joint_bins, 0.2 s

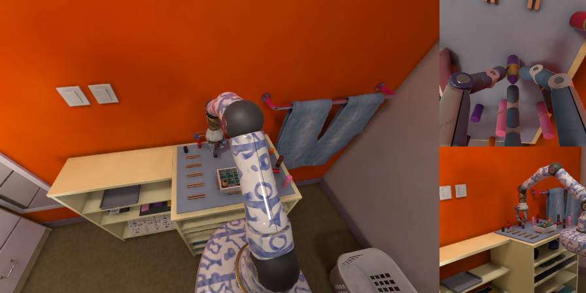R joints -7 41 -2 82 1 56 28, 595 59 915, 0 0 -100, 92 -39 0, 22, tips 0 -18 146, 15 9 147, -17 10 146. Torso joints 527. Base. Camera 19 137 1551, 67 -12 -73, -18 -98 0

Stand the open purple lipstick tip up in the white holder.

128 130 128 129 128 125 128 23 128 130 128 126 127 128 130 127 128 128 128 128 128
